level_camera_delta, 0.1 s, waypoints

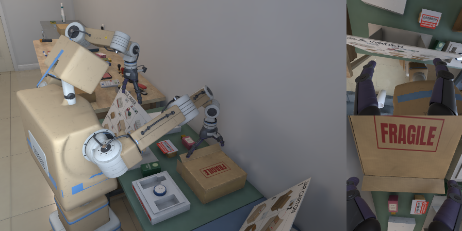R 194 745 966, 0 100 0, -87 0 -49, 126, tips 0 -100 128, 0 99 131. L -177 557 1149, 0 100 0, 65 0 -76, 126, tips 0 75 146, 0 -74 147. Base. Camera 1684, 3 50 87, 100 -5 0

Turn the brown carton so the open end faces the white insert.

R500500500500500500499t500498498i500503497 L500500500500500500500 B500500500
